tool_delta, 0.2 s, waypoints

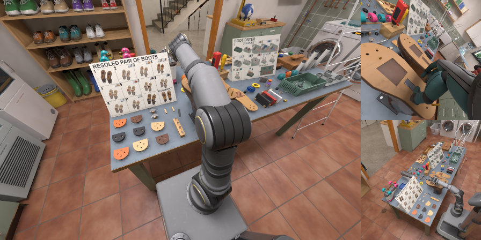R 92 340 497, 0 100 0, 93 0 37, 17, tips 14 19 91, 14 59 91, 5 37 62. Base. Head -22 50. Camera 552, 0 77 64, 100 0 0

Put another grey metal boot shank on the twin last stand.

R520458494501501506501t500500500i500500500m500500500 B500500500 E500500
